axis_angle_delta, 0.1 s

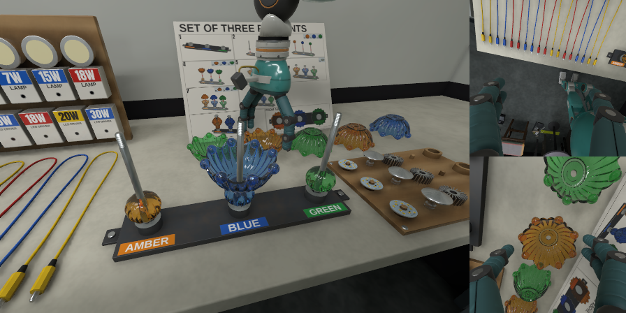R 548 -213 56, -1 0 -100, 95 31 -1, 108, tips 0 -63 146, 12 62 147, -12 62 147. L 335 372 292, 0 0 -100, 7 -100 0, 126, tips 0 75 145, 12 -74 147, -12 -74 147. Base. Head -18 32. Camera 193 -27 243, 80 -26 -53, -31 -95 0

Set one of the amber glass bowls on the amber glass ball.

right position: 0.0 0.1 -1.7; rotation: 0.65 -0.62 0.43 0.1; gripper: 10.8; thumb: 0.0 0.0 0.0; index: 0.0 0.0 0.0; middle: 0.0 0.1 0.0
left position: 0.0 0.0 0.0
base: 0.0 0.0 0.0
